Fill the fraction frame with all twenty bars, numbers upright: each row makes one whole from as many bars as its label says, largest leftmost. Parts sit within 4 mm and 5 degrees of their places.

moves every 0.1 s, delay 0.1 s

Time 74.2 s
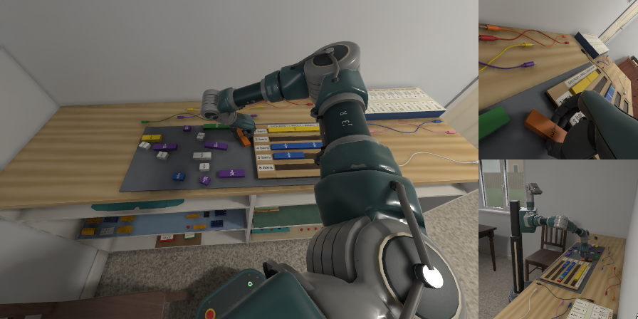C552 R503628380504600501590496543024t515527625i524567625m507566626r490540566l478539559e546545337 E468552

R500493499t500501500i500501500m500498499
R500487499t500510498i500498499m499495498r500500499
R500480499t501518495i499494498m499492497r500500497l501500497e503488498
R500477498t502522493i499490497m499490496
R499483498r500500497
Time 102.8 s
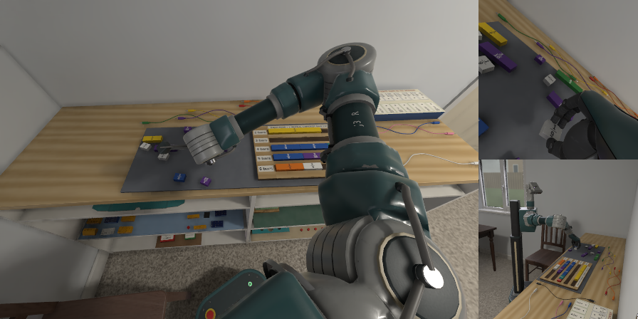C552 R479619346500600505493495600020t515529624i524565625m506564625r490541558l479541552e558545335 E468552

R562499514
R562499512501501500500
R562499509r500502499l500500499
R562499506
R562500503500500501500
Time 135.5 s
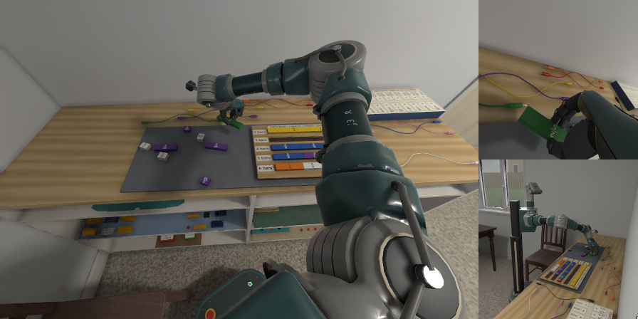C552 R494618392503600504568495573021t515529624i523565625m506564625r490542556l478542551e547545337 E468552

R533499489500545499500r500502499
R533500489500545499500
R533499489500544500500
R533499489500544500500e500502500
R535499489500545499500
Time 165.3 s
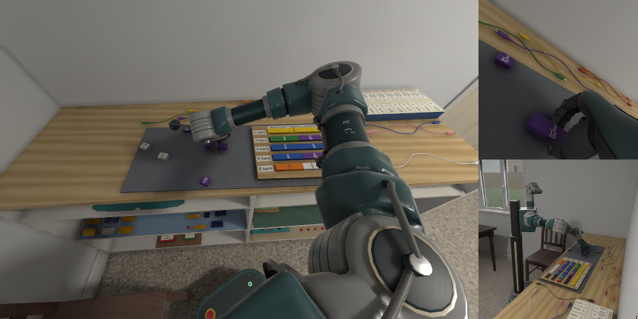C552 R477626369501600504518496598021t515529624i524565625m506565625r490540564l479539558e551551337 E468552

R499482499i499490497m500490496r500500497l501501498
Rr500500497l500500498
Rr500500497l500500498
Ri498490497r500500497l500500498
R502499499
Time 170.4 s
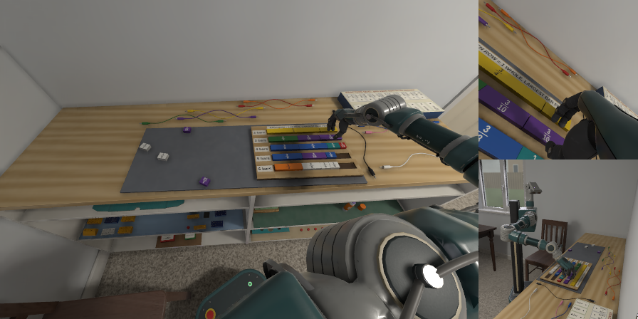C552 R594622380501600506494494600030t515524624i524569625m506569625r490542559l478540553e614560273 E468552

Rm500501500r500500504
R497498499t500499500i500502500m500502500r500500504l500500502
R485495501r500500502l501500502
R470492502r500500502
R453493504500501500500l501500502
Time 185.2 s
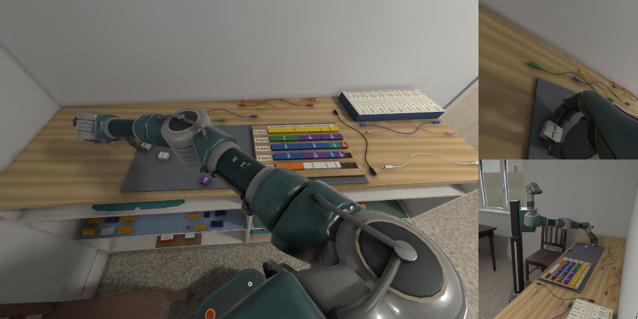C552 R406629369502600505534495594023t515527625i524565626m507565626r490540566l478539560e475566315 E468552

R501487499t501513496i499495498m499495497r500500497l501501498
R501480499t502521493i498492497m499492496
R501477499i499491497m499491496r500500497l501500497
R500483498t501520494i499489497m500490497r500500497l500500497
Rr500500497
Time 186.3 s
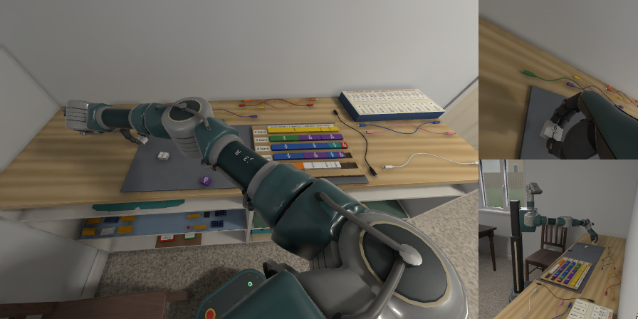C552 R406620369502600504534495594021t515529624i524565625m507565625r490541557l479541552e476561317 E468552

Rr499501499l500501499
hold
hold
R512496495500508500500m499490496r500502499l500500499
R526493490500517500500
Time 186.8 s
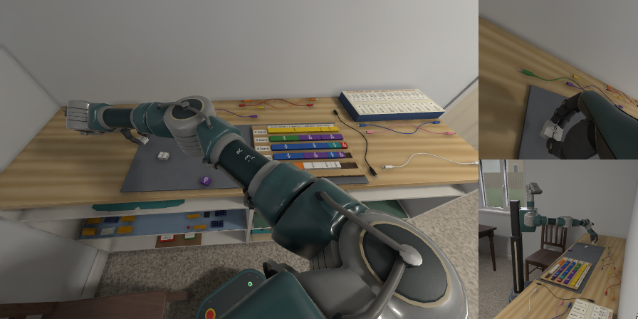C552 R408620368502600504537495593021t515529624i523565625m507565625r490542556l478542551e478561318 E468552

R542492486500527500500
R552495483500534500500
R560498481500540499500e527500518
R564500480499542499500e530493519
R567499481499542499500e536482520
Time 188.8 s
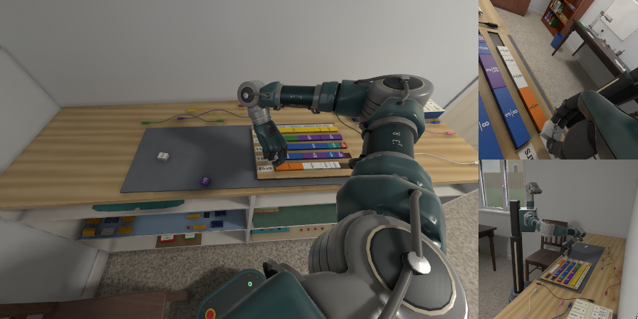C552 R535618343502600495549495413020t515529624i523565625m506565625r490543556l478542551e582554323 E468552

R565499497500519499500
R560499497500517499500
R541499498500511499500
R520500498500505499500
R507500499
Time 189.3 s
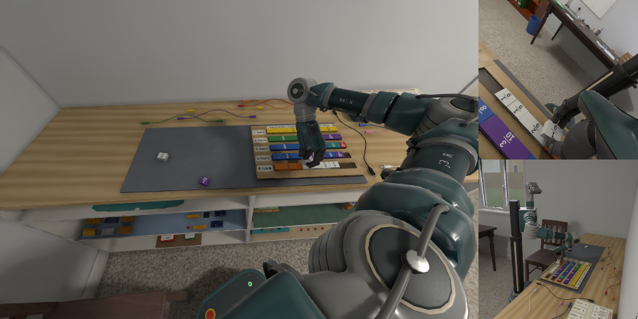C552 R559618342502600494526494404020t515529624i523565625m506565625r490543556l478542551e597555309 E468552

R505499499500501500500
R506499499500501500500
R506499499500501500500e503498497
R506499499500501500500
R506499499500502500500
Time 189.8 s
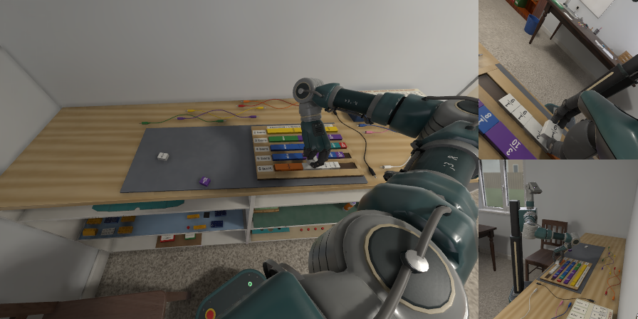C552 R562619342502600494525494403020t515529624i523565625m506565625r490543556l478542551e598555307 E468552

R507500499
R507500499500502500500
R506499499
R506499499
R506499499501501499500
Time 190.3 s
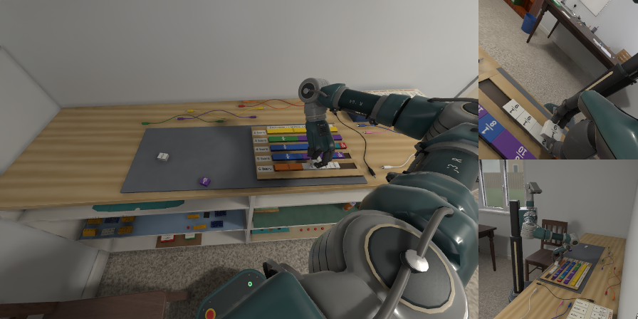C552 R566619342501600494522493403020t515529624i523565625m506565625r490543556l478542551e600555305 E468552

R507499499501502499500
R507499498500502500500
R506500498
R505501498500502500500
R505501499
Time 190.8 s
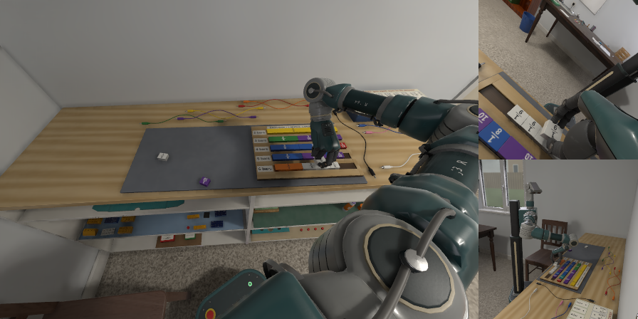C552 R569619342502600494519494402020t515529624i523565625m506565625r490543556l478542551e601555304 E468552

R508500499500502500500
R523499500500504500500
R539499500500507500500
R547501500500508500500
R543504501500507500500
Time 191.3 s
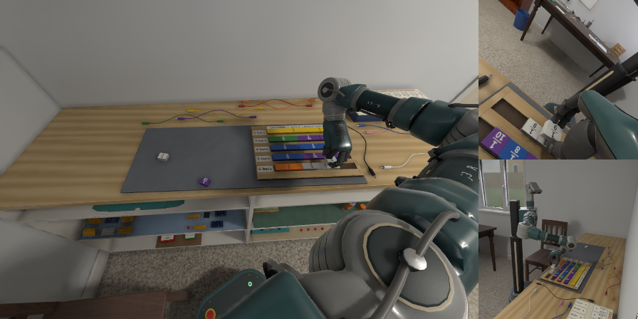C552 R583619343501600493510493401020t515529624i523565625m506565625r490543556l478542551e604555298 E468552

R533507501500505500500
R524508501501504499500
R514506500
Re498498503
R500500499500500500500
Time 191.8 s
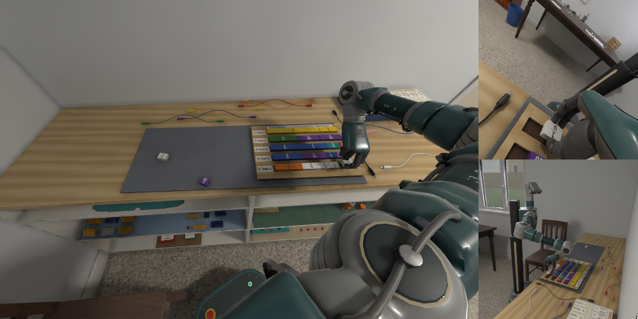C552 R594622343501600494504494400020t515529624i523565625m506565625r490543556l478542551e605554296 E468552

hold
hold
R499502499
R498506499
R497509498t500520494i499491498
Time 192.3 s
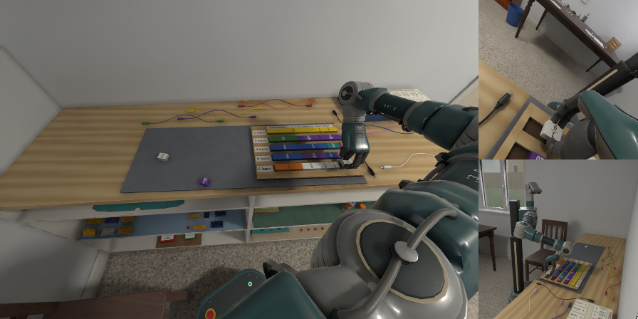C552 R594624344501600494504494400020t515529624i523565625m506565625r490543556l478542551e605554297 E468552

R497509498500499500500
R498507499
R499504499t501519494
R498502499t501509498i500496499m500495498
R496500498t501500500i500501500m500500501
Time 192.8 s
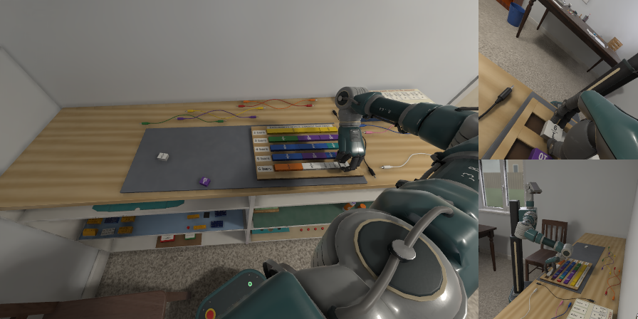C552 R593627343501600494505493400021t514529624i524565625m506565625r490543556l478542551e605554298 E468552

R495500498t500499500i500501500m500501500
Rt499498500i500501500m500502500
Rt499498500i500502500m500502499
R499498498t498497500i500503500m500503500
R500492497t498496500m500503500
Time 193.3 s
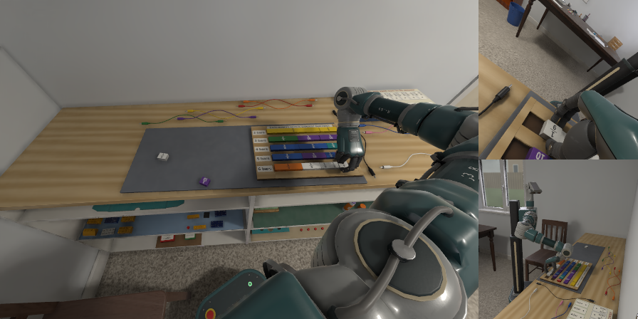C552 R592627343501600494505494400027t515526624i524568626m506568625r490543556l478542551e605554298 E468552

R500485498r500499501l500500501
R500485498t500499500i500501500r500499502
Rt501500500r500498506l501498505
Rr500499504l501499503
Rr500497504l501498505
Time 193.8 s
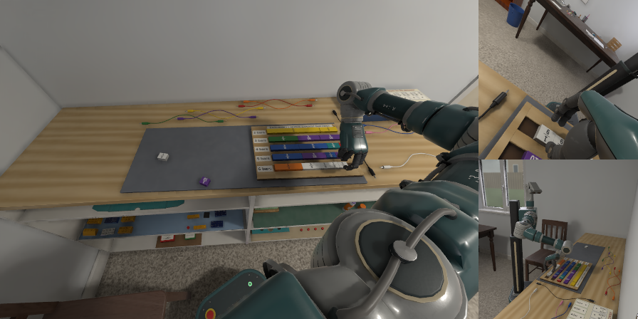C552 R592622343501600494505494400031t515524624i524570626m506570625r490541561l478540555e605554296 E468552

R499499499r500498504l500499504
Rl500499504
hold
R498499499r500501501
Rr500501501
Rr500501501
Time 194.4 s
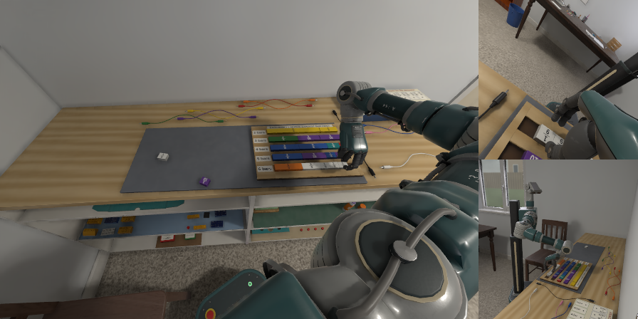C552 R592622343501600494505493400031t515524624i524570626m506570625r490540565l478539559e605554297 E468552

hold
hold
R485496497500502500500t500499500i500501500m500501500
R470493495500503500500
R452493493500505501500
R443496492500506501500
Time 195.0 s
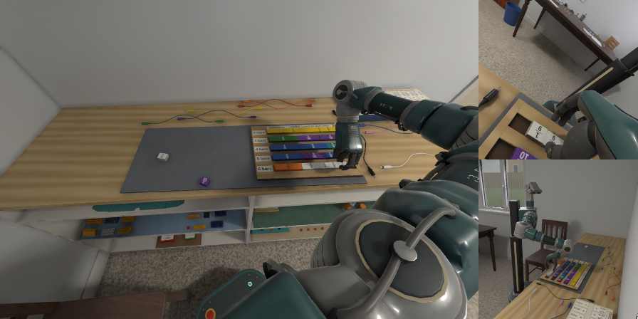C552 R584621342501600494502494400033t515523624i524571626m506571625r490540566l478539559e605554298 E468552

R438498491500507500500
R437499491500507500500
R436499491500507501500
R436500491500507501500
R437500491501507500500
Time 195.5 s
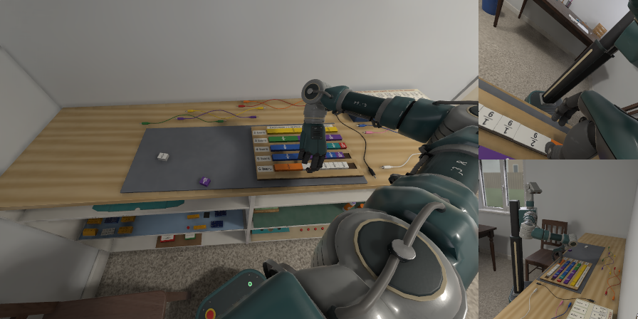C552 R553620338499600494491494401033t515523624i524571626m506571625r490540566l478539559e598556307 E468552

R437499491501507500500e480502524
R437499490500507501500e477501525
R436499491500507501500e473502526
R437500491501507501500e470504526
R436500491501507501500e467503526
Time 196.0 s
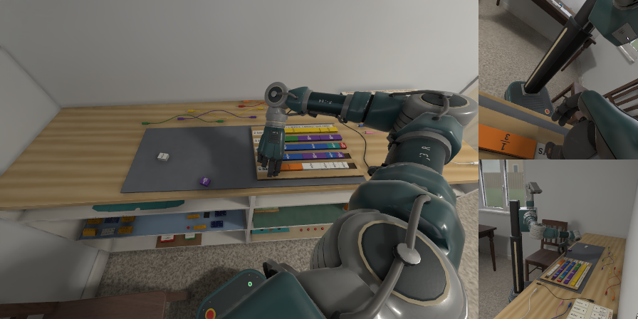C552 R521620334499600495479495402033t515523624i524571626m506571625r490540566l478539559e586557320 E468552

R437500491501507501500
R437499491501507501500
R437499491501507501500
R437500491500507500500
R442503492500507500500
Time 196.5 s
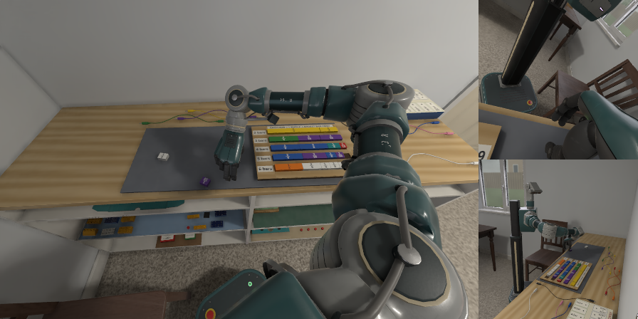C552 R489620330498600496468496405033t515523624i524571626m506571625r490540566l478539559e566559332 E468552

R450505494501506501500
R464507495501504501500
R476507496501503501500
R488505498
hold
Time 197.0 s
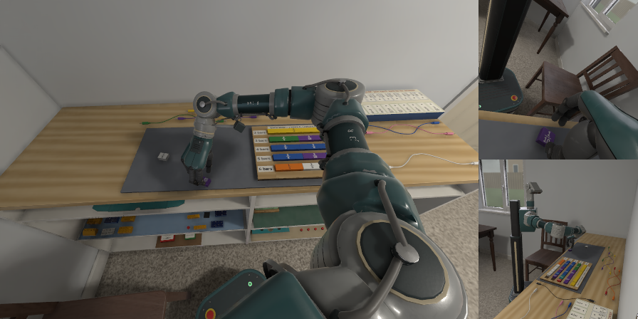C552 R469623328498600496460496408033t515523624i524571626m506571625r490540566l478539559e553561336 E468552

hold
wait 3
R500500499
hold
R501500499
hold
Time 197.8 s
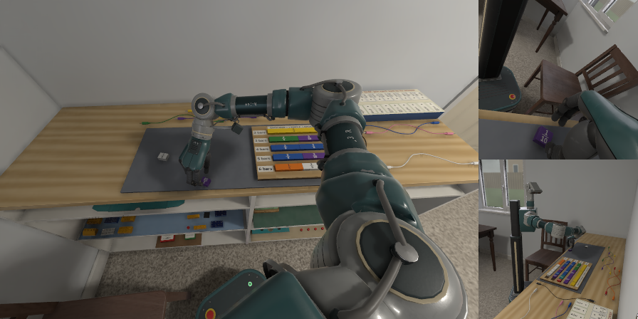C552 R469623328497600497460496408033t515523624i524571626m506571625r490540566l478539559e553561336 E468552

hold
R499510499
R499518500
R499519500500500499500
R499512500t500503500i500496500m500497500
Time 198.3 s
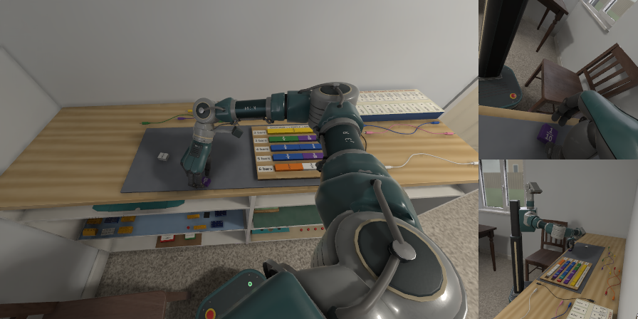C552 R469629329498600496460496408033t515523624i524571626m506571625r490540566l478539559e552564336 E468552

Rt500505500i500494500m500495500
Ri500494500m500495500
Rt500504500i500495500m500494500
R500498499t501500500i500498500m500499500
R500494499t501508498i499495498m500497498r500500499l501500499e502495500
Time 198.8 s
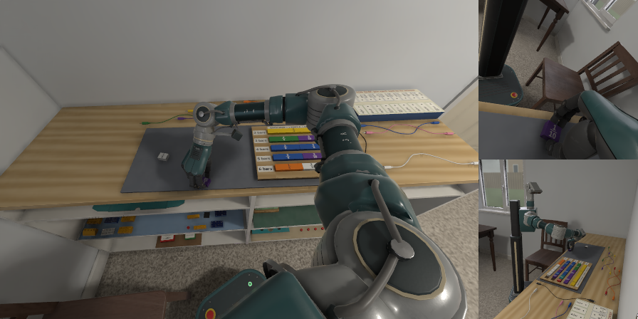C552 R469630329498600496460496408024t515526625i524565626m507565626r490540566l478539559e552564336 E468552

R500488499t502517495i499492497m499494497r500500497l501500497e503492500
R500480499t502522493i498490496m499491496e501490501
R500477498t502520494r500500497l501500497
R499483499t502520494i498489497m500491497r500500497l501501498
Ri499489497l501501498
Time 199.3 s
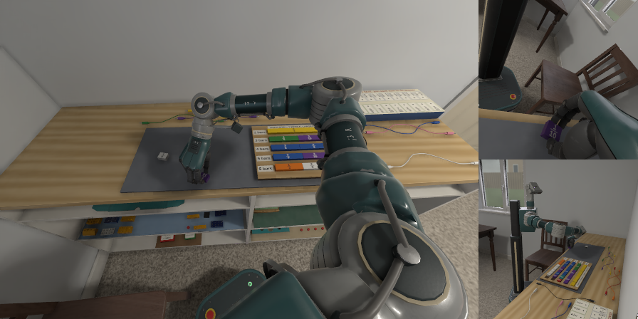C552 R469621329498600497460496408021t515528624i523564625m506564625r490540562l479539555e553560336 E468552

Rr500500497l500500498
hold
R502499499500499500500t501520494r500501497l500500498
R511497504500492500500
R521495510500483501500
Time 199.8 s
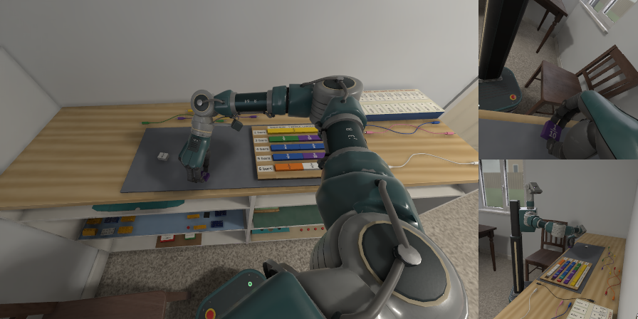C552 R471621329498600496464496407021t515528624i524564625m506565625r490541558l479540553e553559336 E468552

R534495516500473501500r499501499l500501499
R545496519500465500500
R553498522500459499500
R557499523500455499500t502520494r500501499l500501499
R559499522500454499500e511490497
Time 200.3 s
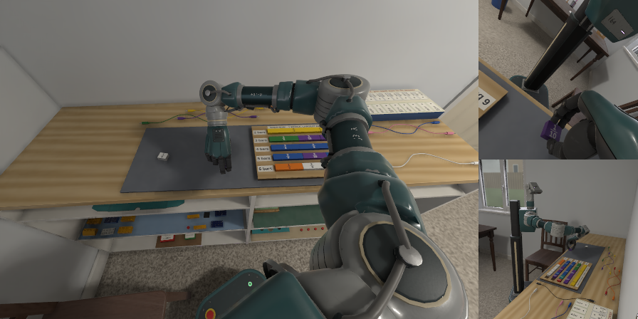C552 R493619339499600495525496403020t514528624i524564625m506565625r490542557l478541551e556558335 E468552

R560499520500454499500e515480496
R560499518500454499500
R560500517501453499500
R560500515501453499500e536492483
R560499514501453499500
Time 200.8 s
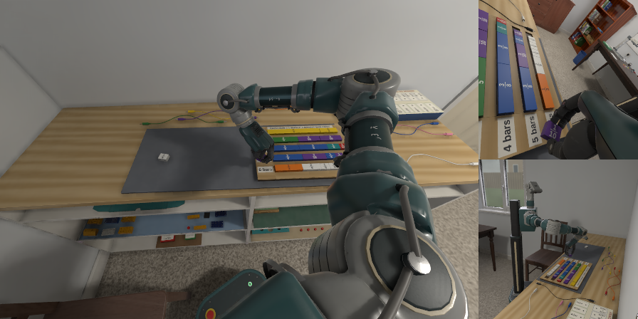C552 R524620349503600497587496451020t514528624i524564625m506565625r490542556l478542551e570552330 E468552

R559499512500454499500
R560499510501454499500
R560499508501454499500
R560499507501453499500
R559500505501453500500
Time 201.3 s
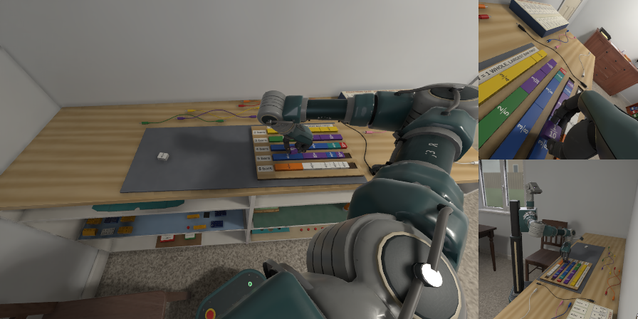C552 R555619355504600500596496529020t514528624i524564625m506565625r490542556l478542551e598554308 E468552

R559500504501453500500
R560500502502453500500
R560499501502453500500e530511400
R558499499502455500500e517505412
R554499498502458501500e508489433
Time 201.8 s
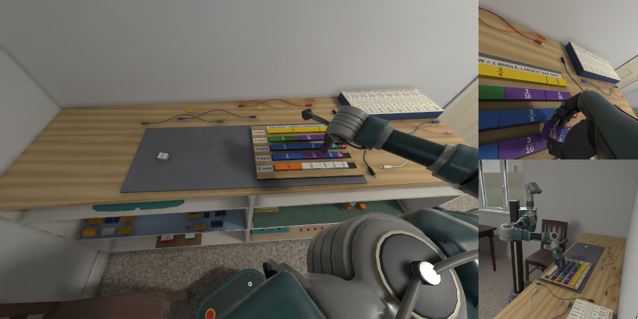C552 R584620357503600502545497589020t514528624i524564625m506565625r490542556l478542551e616560264 E468552

R548502497503463501500e503473458
R540504498503470501500
R529506499503478500500
R519506500502486500500t503520494r500501500
R510503500501493500500
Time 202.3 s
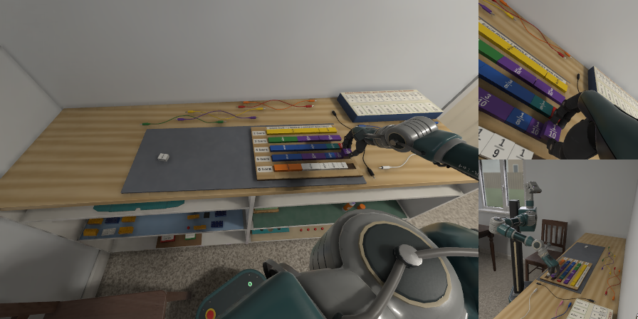C552 R603624356500600505499495600020t514528624i524564625m506565625r490542556l478542551e616550252 E468552

hold
hold
R498499500501500500500
hold
hold
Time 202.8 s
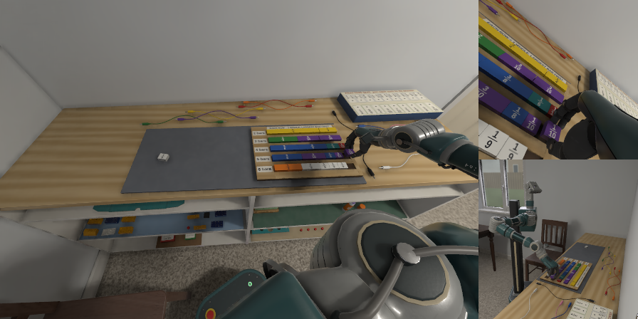C552 R604624356500600506497494600020t515528624i524564625m506564625r490543556l478542551e616550252 E468552

hold
hold
R498500500
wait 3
R498503500499499500500
R497506500
R495506500
R494504500
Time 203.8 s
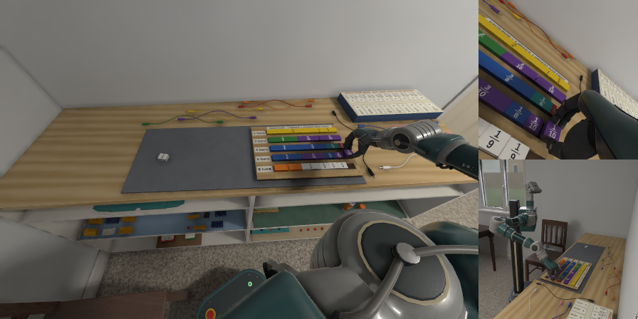C552 R603626356500600505496495600020t515528624i524564625m506564625r490543556l478542551e616550253 E468552

R496503500
R498504500
R499504500
R499504500t502516496i499492498m499493498
Rt501505499i500497499m500498499
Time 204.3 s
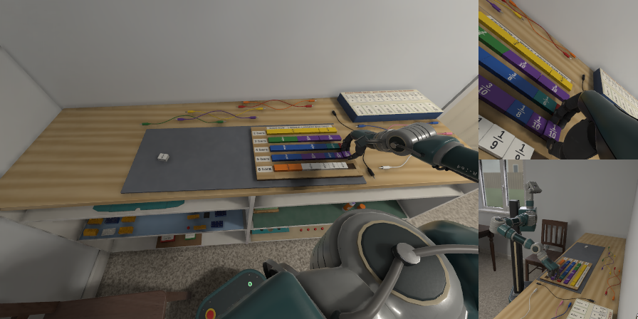C552 R602628356500600505496495600021t515528624i524564625m506564625r490543556l478542551e616550254 E468552

R499502499t500499500i500501500m500501500
Ri500502500m500502500
Rt500498500i500502500m500502500
R499500500t500497500i500502500m500502500
R499498501t500496500i500503500m500503500
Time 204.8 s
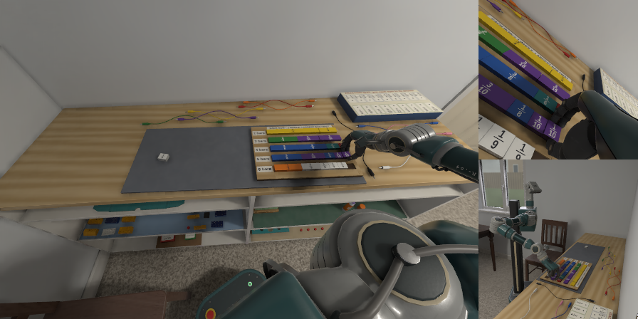C552 R602628356500600505496495600025t515527624i524567626m506567625r490543556l478542551e617550254 E468552

R499491501t500495500i500502500m500502500e500502498
R499484500t500498500i500502500r500500501l500500501
R498486499m500501500r500500503l501498503
R498494499r500500504l501498505
Rr500498506l500499503
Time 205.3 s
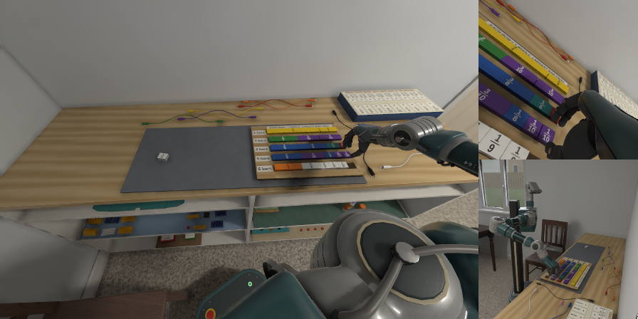C552 R602623356500600505496495600032t515523624i524570626m506570625r490543559l479540554e616549253 E468552

Rr500499504l500500502
Rl500500502
Rr500500502
R491497499i499501500m500501500l500500502
R476494499500501500500
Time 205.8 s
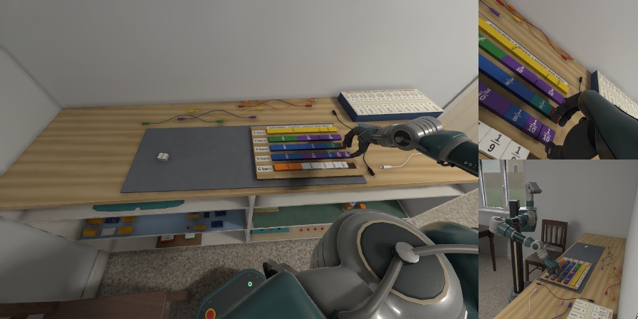C552 R601622356500600505496495600032t515523624i524570626m506570625r490541564l478540557e616549253 E468552

R458493500i500501500r500499501l500500502e500506508
R442495500500502500500r500499501e501511513
R433498500500502500500r500499501l501500501e500514523
R430499500500502500500e499511532
R430501500500502500500r500500501
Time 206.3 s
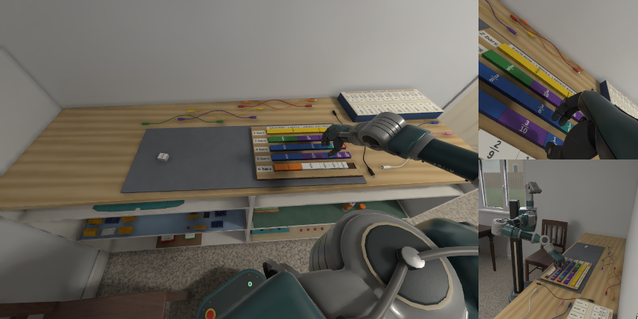C552 R574620356500600505499495600033t515523624i524571626m506571625r490540566l479540559e616553261 E468552

R431499500500503500500
R431499499500503500500
R431500499499502500500
R431500499499502500500
R431500499500503500500
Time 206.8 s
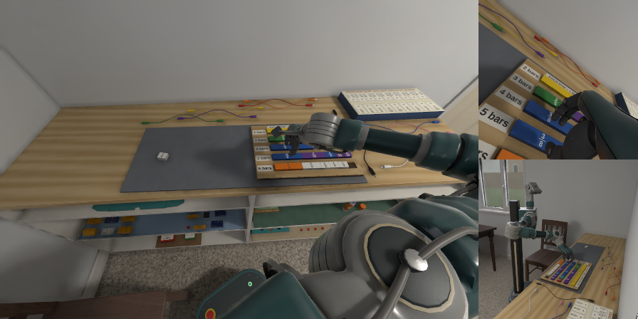C552 R539620356500600505504495600033t515523624i524571626m506571625r490540566l479540559e609555290 E468552

R431500499500503500500e458499570
R431500499500502500500e449496568
R431500499500502500500e443494563
R432499499500502499500
R432499499500502499500
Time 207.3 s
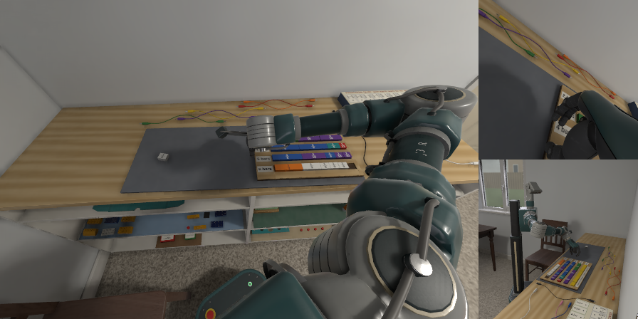C552 R504621357501600505508495600033t515523624i524571626m506571625r490540566l479540559e582554323 E468552

R431499498500502500500
R431499498500502501500
R431499498500503500500
R432499499500503500500
R431499498e429502510
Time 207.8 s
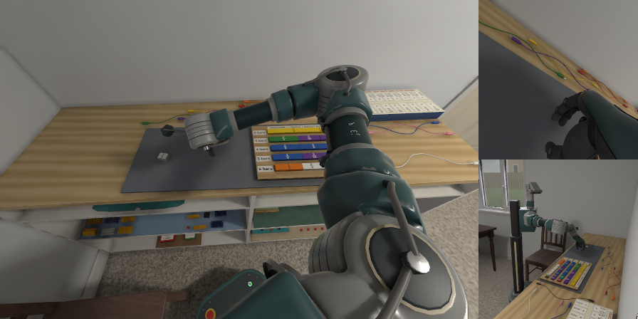C552 R469621356501600504513495599033t515523624i524571626m506571625r490540566l479540559e546555338 E468552

R432499498500502501500e433501504
R432499498501502501500
R436501499501502500500
R442502499501502500500
R454503499
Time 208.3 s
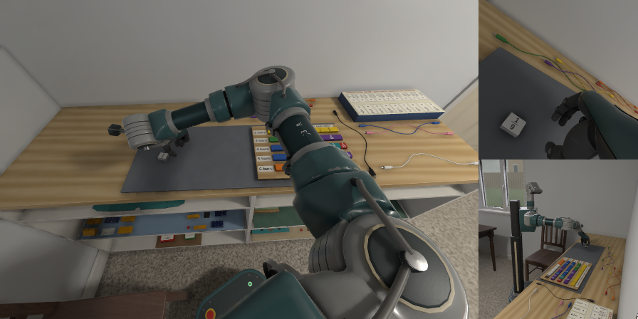C552 R437621356502600504517495598033t515523624i524571626m506571625r490540566l479540559e513556337 E468552

R467505499500501501500
R482505499
R493503499
hold
hold
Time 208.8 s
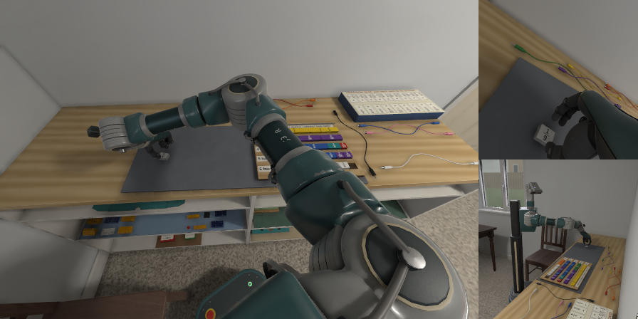C552 R427623356501600504518496598033t515523624i524571626m506571625r490540566l479540559e504558334 E468552

hold
hold
hold
R501499499
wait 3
R499509499
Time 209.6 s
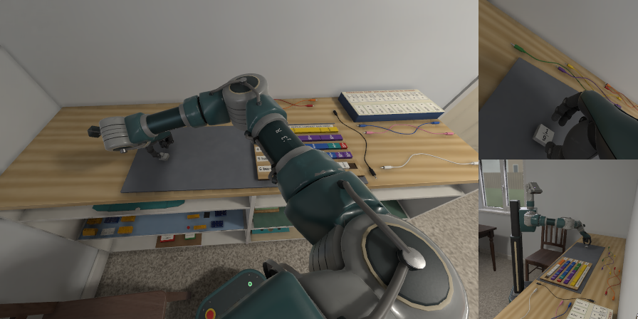C552 R428623356501600504518496598033t515523624i524571626m506571625r490540566l479540559e504558334 E468552

R499517499501499500500
R500519498
R500512499t500501501i500496500m500497500
Rt500503501i500494500m500495500
Rt500504500i500494500m500495500
